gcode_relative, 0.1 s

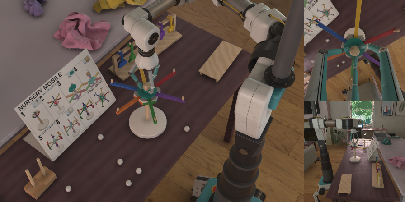R 444 -18 254, 0 0 -100, -95 -30 0, 31, tips 0 -22 198, 27 4 199, -12 11 197. Base. Camera -123 904 1574, 31 -52 -79, -86 -50 -1

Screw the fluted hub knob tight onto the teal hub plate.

G91 G1 X0.0 Y0.0 Z0.0 A0.0 B0.0 C0.0 S49.7
M100 (thumb) 0.0 -4.5 0.3
M100 (index) 0.7 3.5 0.3
M100 (middle) -4.0 0.6 0.6
